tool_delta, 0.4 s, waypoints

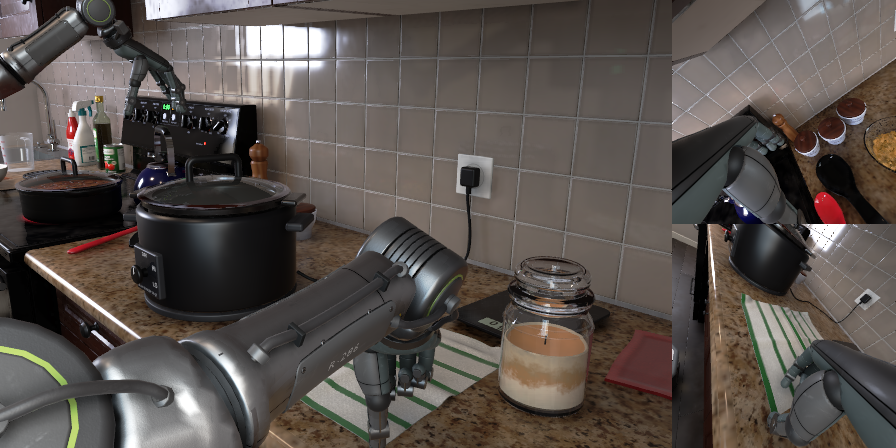R 46 384 578, 0 100 0, 2 0 100, 24, tips 18 27 148, 18 85 149, 8 52 88, -12 48 79, -26 46 71. L -430 96 1427, 0 100 0, -74 0 -68, 114, tips 18 13 147, 25 -124 148, 5 -124 149, -15 -125 145, -33 -123 122. Camera 403, 0 26 97, 100 0 0

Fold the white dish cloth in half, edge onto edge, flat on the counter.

R500500504500500501496t500505500i500496499m500500499r500501499l501501498 L499500500500500500500
